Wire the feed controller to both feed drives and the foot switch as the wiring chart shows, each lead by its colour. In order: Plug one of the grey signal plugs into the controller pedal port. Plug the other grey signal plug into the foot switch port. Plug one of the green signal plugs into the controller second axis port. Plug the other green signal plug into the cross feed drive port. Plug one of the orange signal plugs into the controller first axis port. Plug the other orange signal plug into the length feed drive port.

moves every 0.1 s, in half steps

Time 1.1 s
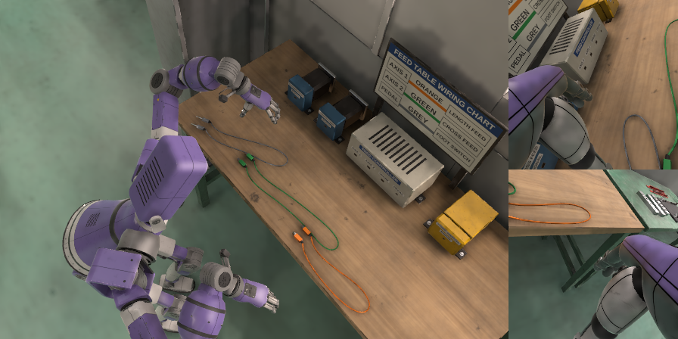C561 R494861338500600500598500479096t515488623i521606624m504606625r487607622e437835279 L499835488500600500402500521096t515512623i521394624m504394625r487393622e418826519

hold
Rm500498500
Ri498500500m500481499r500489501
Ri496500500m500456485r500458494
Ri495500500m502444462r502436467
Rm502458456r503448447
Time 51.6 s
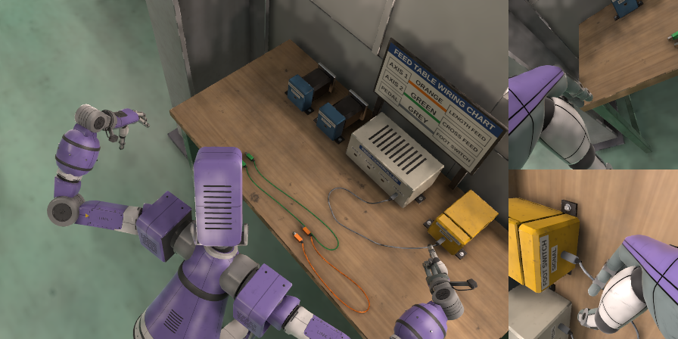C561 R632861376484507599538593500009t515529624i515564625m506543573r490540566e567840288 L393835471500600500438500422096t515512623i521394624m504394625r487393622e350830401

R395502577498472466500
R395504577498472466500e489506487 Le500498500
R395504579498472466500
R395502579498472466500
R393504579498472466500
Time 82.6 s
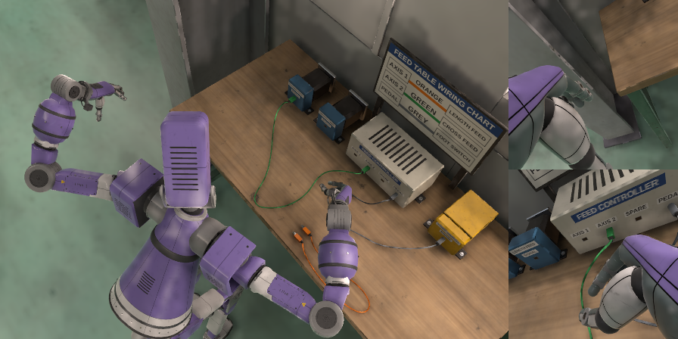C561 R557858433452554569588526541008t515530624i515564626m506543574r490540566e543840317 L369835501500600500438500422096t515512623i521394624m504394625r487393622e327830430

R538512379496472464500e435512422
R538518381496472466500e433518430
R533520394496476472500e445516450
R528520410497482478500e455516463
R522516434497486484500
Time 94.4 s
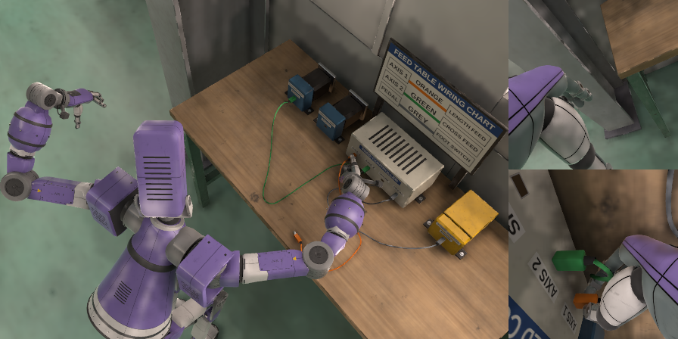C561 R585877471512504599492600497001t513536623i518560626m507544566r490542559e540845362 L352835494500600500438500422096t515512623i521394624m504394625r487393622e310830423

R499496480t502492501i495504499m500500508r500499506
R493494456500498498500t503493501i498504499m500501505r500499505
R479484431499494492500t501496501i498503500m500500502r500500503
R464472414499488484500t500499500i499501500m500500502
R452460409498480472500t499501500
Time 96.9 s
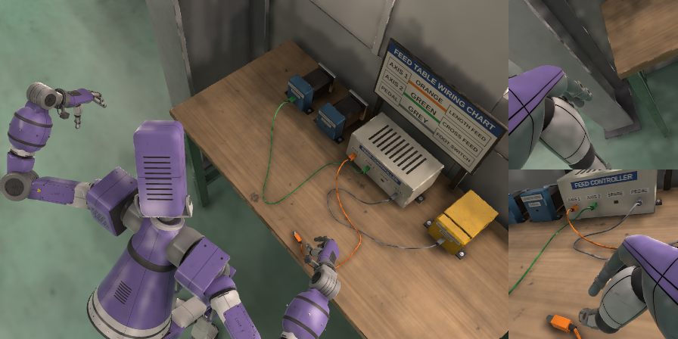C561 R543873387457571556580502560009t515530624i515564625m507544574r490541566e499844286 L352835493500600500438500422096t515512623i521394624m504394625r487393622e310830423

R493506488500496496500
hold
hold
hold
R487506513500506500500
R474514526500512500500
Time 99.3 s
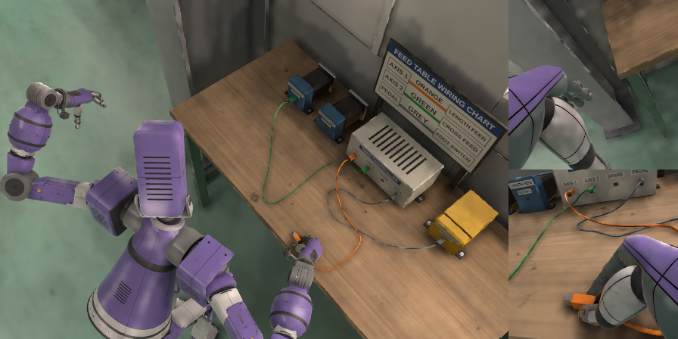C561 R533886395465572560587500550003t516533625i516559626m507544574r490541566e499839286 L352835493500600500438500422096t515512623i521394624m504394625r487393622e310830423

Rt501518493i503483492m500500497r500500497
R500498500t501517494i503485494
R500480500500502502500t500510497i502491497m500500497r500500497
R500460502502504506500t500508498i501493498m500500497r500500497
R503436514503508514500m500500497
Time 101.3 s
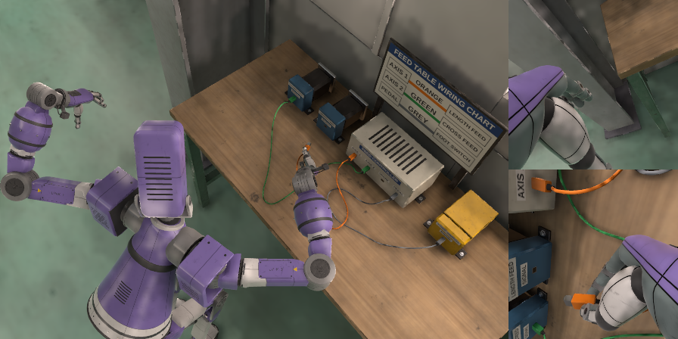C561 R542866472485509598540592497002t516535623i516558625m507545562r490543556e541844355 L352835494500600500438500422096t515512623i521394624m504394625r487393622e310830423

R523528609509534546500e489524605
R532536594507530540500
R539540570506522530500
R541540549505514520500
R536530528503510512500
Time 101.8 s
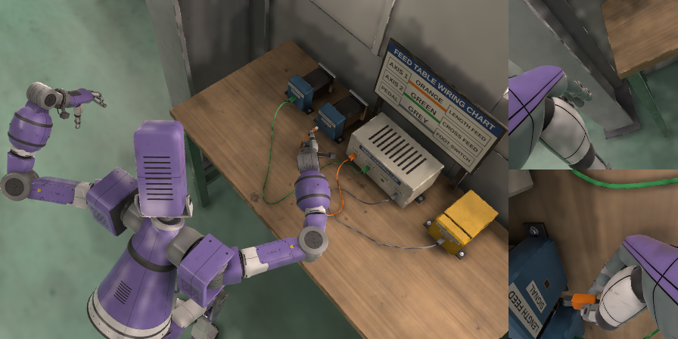C561 R550875498509501600503600499002t516535623i516558625m507545562r490543556e537850377 L352835494500600500438500422096t515512623i521394624m504394625r487393622e310830423

R525520514502506506500
R514510507t502514496i503484494
R508506503500502502500t502508498i502490496
Rt501506498i501492497
hold
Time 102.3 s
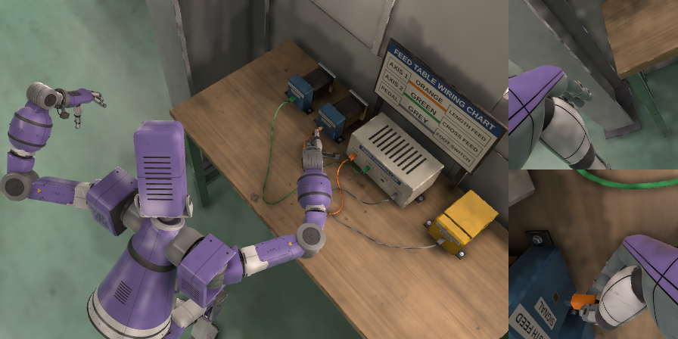C561 R554878500512500599500600500003t516534624i516558625m507545562r490543556e536852380 L352835494500600500438500422096t515512623i521394624m504394625r487393622e310830423

hold
Rt501508498
hold
R504498500496502500500
R508498501494502502500
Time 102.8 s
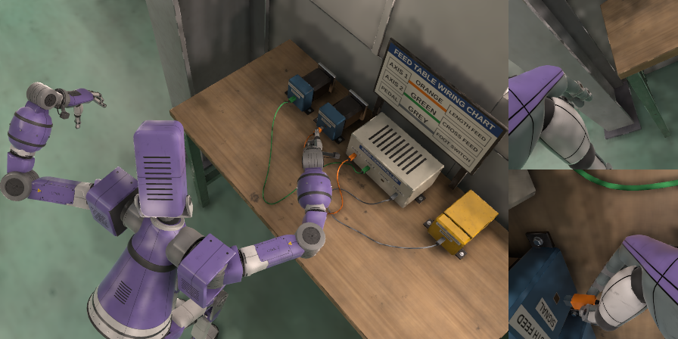C561 R555877500512502599500600498003t516534624i516558625m507545562r490543556e536852380 L352835493500600500438500422096t515512623i521394624m504394625r487393622e310830423

R510498503494502504500
R510498505
R508498505
R504500504
R504500504
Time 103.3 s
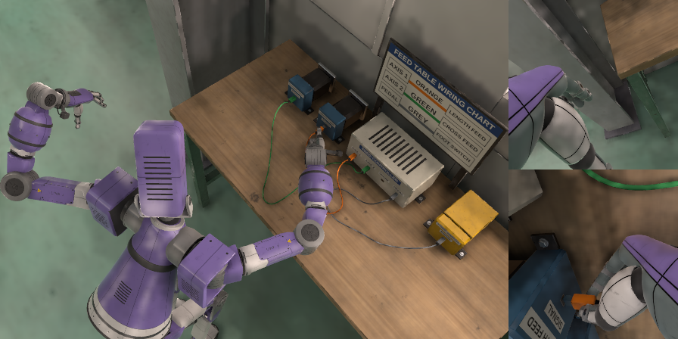C561 R557877501513504599498600496003t516534624i516558625m507545562r490543556e535851383 L352835494500600500438500422096t515512623i521394624m504394625r487393622e310830423

R504500504
R504500504
R506500504
R506500504
R506498506
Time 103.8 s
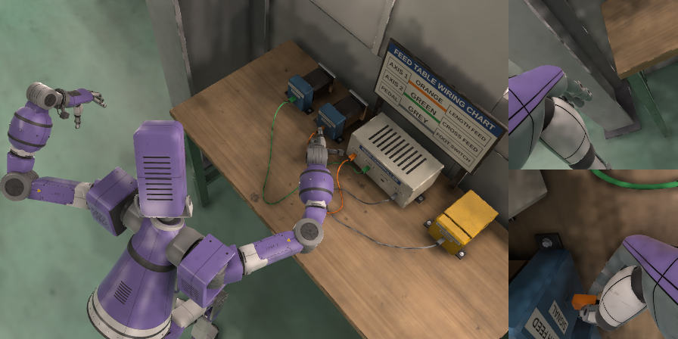C561 R558877502513504599498600496003t515534624i516558625m507545562r490543556e535851384 L352835493500600500438500422096t515512623i521394624m504394625r487393622e310830423

R506498506t503510497i502490497
R509498507t503512496i502488496
R508498505t503514496i502486495
Rt503515495i503484494
Rt503517494i503482493
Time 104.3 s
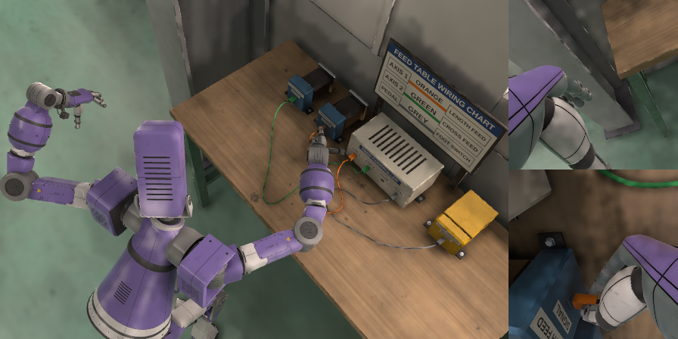C561 R559877502513504599498600496002t515535624i516559625m507545562r490543556e534851385 L352835493500600500438500422096t515512623i521394624m504394625r487393622e310830423

Rt504517494
Ri503481493
R506496504t505526489i505473487
R508494505t505528487i506471485
R511492507t505529487i506470485
R513492509
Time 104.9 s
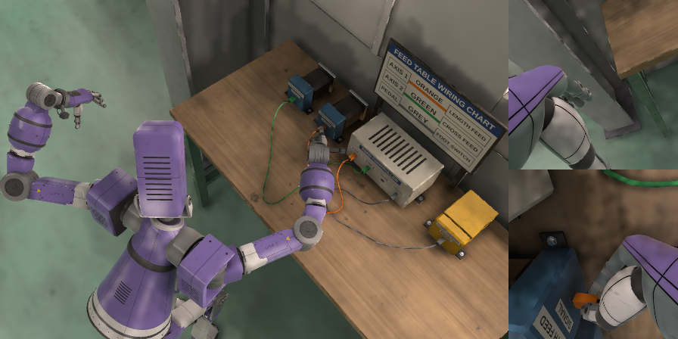C561 R559877503512505599498600496001t515536623i516558625m507545562r490543556e534851386 L352834493500600500438500422096t515512623i521394624m504394625r487393622e310830423

R515492509
R517490511
R517490513
R517490513t504528487
hold
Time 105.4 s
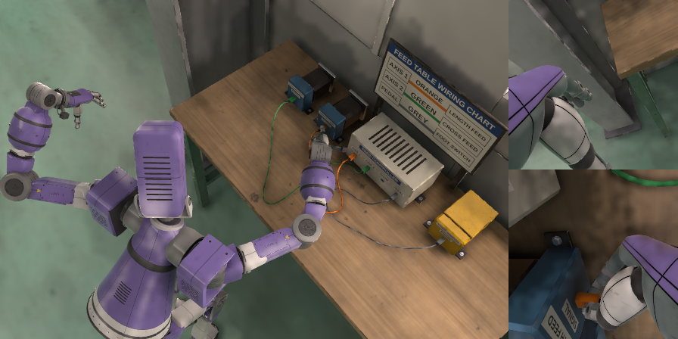C561 R561876504512505599497600495000t514538623i515560626m507545562r490543556e533850387 L352834493500600500438500422096t515512623i521394624m504394625r487393622e310830423

R511492509
hold
hold
R509492507t505525489i506469485
R504496504502500498500t503512496i503484495
R500500500500500500500t500499500i500499500
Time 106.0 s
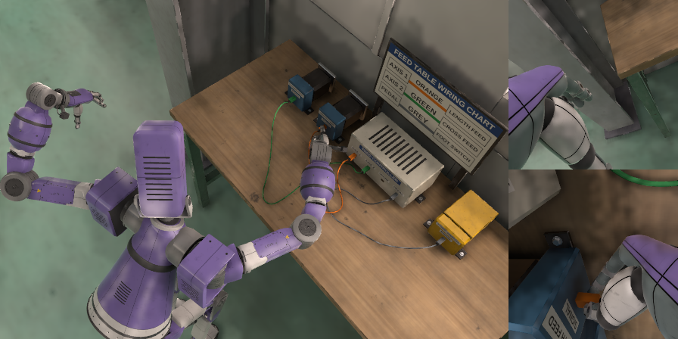C561 R561876504512505599497600495000t513538623i515561626m507545562r490543556e533851387 L352834493500600500438500422096t515512623i521394624m504394625r487393622e310830423

R498500500i500501500
R500498496t500499500i500501500
R503496482t500499500i500502500
R505490462500498496500t500497500i500502500
R498470444499492488500i500501499
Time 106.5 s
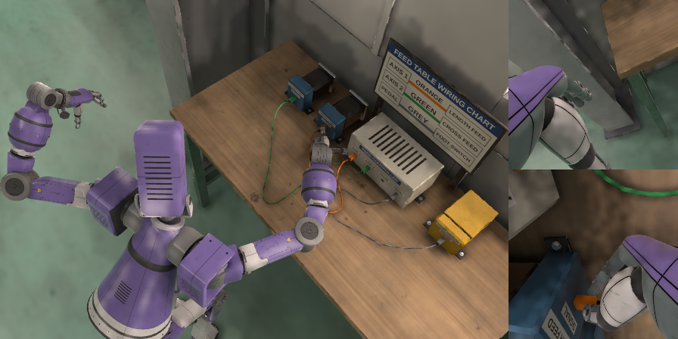C561 R561876500512505599498600495005t513535623i515565626m507545562r490543556e535850383 L352835494500600500438500422096t515512623i521394624m504394625r487393622e310830423

R484446435497484478500m500500501r500500501
R466424438496476470500t501498501m500499505r500498505
R454410441496470462500t502497501i500499500m500499504r500499505e516456437
R455414451496470464500m499499507r500499505e510456445
R459424457496474468500m499500503r500499505
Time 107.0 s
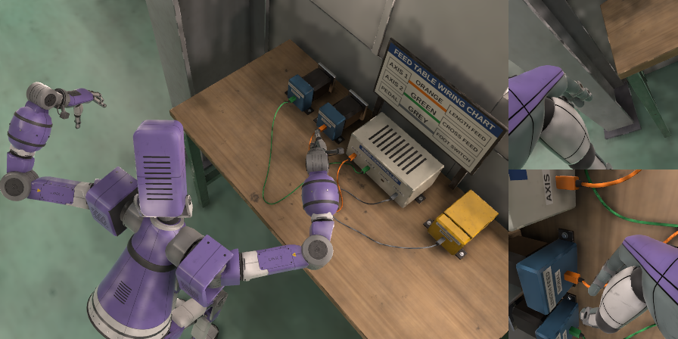C561 R552857484494507600526596495008t514531624i515565626m507544567r490542561e540841366 L352835493500600500438500422096t515512623i521394624m504394625r487393622e310830423

R468444468496480476500r500499505
R476456477499486482500m500500502r500499504
R487478487499492490500
R494490494500496494500
Rm500500502
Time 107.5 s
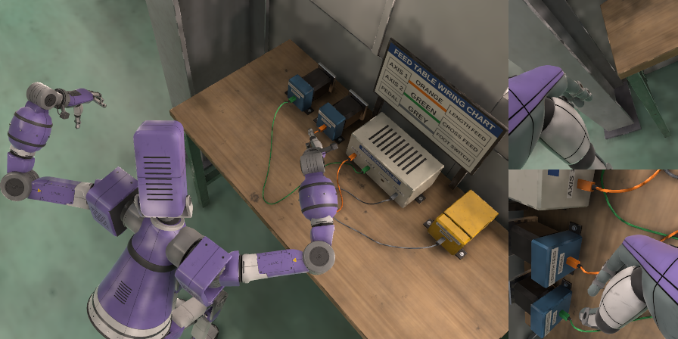C561 R546848479484511598540592496008t515531624i516564626m506544571r490540566e541837361 L352835493500600500438500422096t515512623i521394624m504394625r487393622e310830423

R500498500m500500502
Rm500500502
Rm500500502
hold
hold
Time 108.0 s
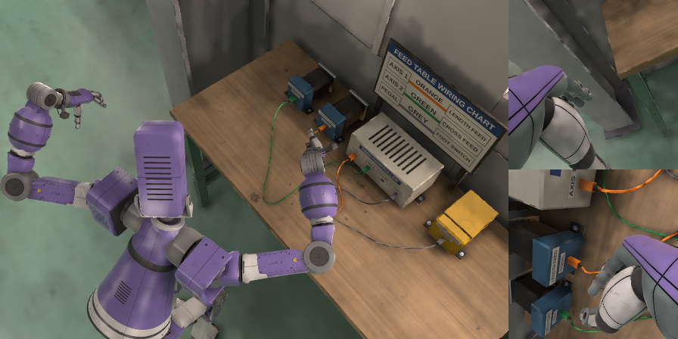C561 R546847479484511598540591496008t515531624i516564626m506543574r490540566e541837361 L352835494500600500438500422096t515512623i521394624m504394625r487393622e310830423

hold
hold
hold
hold
hold
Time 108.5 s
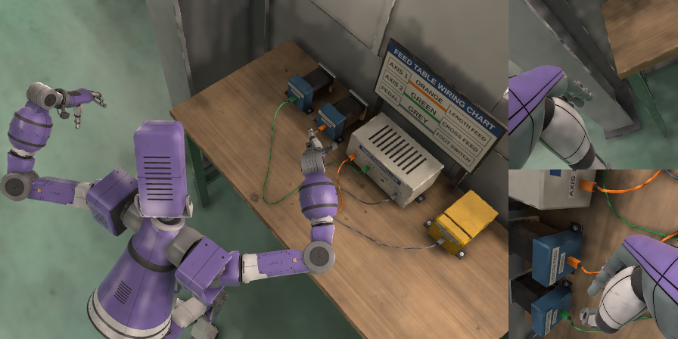C561 R546847479484511598540591496008t515531624i516564626m506543574r490540566e541837361 L352835494500600500438500422096t515512623i521394624m504394625r487393622e310830423

done
